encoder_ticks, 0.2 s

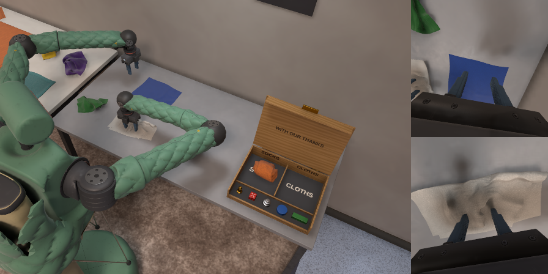R joints 81 30 -97 117 -103 84 -97, 615 13 815, 0 0 -100, 8 -100 0, 50. L joints 96 34 -100 85 -85 84 -47, 898 156 951, 0 0 -100, 99 -13 0, 51. Torso joints 624. Base. Camera -353 -814 2258, 58 23 -78, 42 -91 4
2968,2389,949,3376,881,3001,946,50,3141,2433,913,3011,1081,3001,1512,51,624,0,0,2048

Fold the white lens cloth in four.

2967,2390,948,3376,879,3000,946,50,3141,2432,913,3011,1081,3001,1512,51,624,0,0,2048
